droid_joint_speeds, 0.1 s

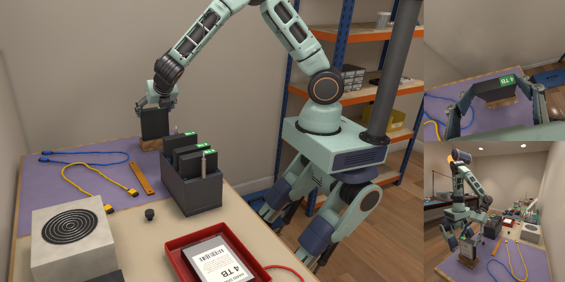R joints 35 36 30 104 -78 62 -56, 527 -299 147, 8 -71 -70, -99 -12 1, 101. Torso joints 311. Base. Camera 696 808 569, -30 -84 -44, -94 33 1

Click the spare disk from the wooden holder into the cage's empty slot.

[0.01, -0.05, 0.02, -0.01, 0.05, 0.01, -0.05, 0.34, 0.001, 0.000, 0.000, 0.00]
